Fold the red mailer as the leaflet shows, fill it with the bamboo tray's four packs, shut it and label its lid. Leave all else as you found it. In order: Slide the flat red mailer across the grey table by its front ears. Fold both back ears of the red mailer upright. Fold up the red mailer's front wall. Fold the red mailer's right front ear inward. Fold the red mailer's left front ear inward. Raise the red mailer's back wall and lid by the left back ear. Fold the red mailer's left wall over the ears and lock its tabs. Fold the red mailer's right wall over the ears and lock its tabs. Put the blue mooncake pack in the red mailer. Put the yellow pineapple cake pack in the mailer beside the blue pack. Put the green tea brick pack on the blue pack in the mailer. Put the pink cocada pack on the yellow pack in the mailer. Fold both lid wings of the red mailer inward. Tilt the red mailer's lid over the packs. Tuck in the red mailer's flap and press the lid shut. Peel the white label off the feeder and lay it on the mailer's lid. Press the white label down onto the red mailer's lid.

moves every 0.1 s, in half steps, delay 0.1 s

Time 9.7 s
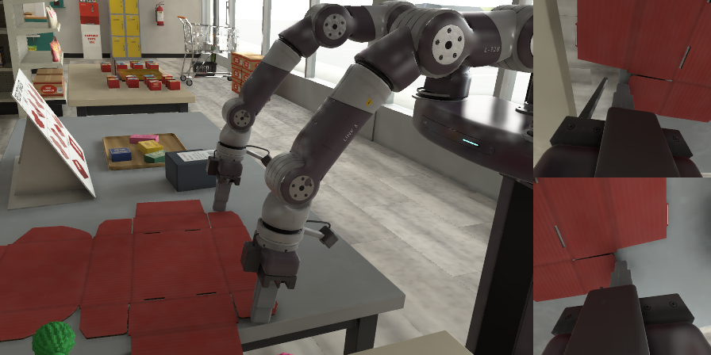C520 R482618509483599497477499597000e537506523 L507617407484599495477501597000e561506425

R576498525 L574496535
R565498522 L561498529
R548498516 L544498521
R525500514 L527498507
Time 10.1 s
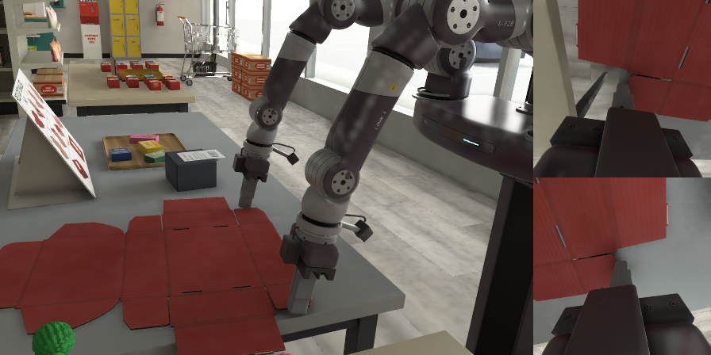C520 R496617515483599497477499597000e540499525 L521616412484599495477501597000e564499427

R508500516499500496500 L514498493503500497500
R499500512502500482500 L504500491506500483500
R501500506506500466500 L503502495508500467500
R502500500510500457500 L502500499510500459500
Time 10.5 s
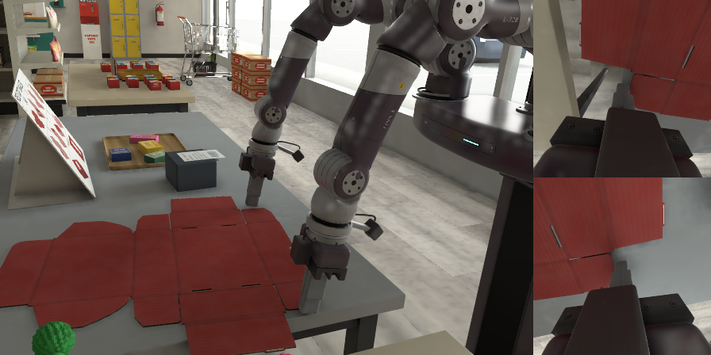C520 R498618517492600498477500597000e538502526 L523616412492600498477500597000e563502425

R502500500510500459500 L502500500510500459500
R502504499506500475500 L503504503506500475500
R505508497 L505508505
R508506492 L502504511
